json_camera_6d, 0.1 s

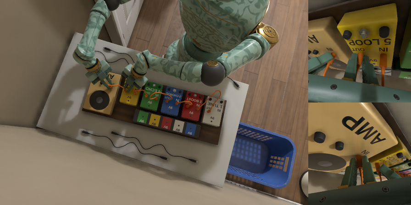R -219 -84 1093, 38 58 72, 74 -66 14, 12. L -131 -70 1089, -44 51 74, 74 68 -2, 12. Base. Camera 1944, 0 -17 -98
{"right": {"position": [-0.219, -0.084, 1.093], "rotation": [-0.556, -0.474, 0.682, 0.739, -0.658, 0.145], "gripper": 0.012}, "left": {"position": [-0.131, -0.070, 1.089], "rotation": [0.511, -0.532, 0.675, 0.736, 0.676, -0.024], "gripper": 0.012}, "base": [0.000, 0.000, 0.000]}

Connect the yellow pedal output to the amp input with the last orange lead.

{"right": {"position": [-0.219, -0.082, 1.105], "rotation": [-0.556, -0.481, 0.678, 0.736, -0.664, 0.133], "gripper": 0.000}, "left": {"position": [-0.132, -0.068, 1.098], "rotation": [0.519, -0.544, 0.660, 0.736, 0.676, -0.022], "gripper": 0.001}, "base": [0.000, 0.000, 0.000]}
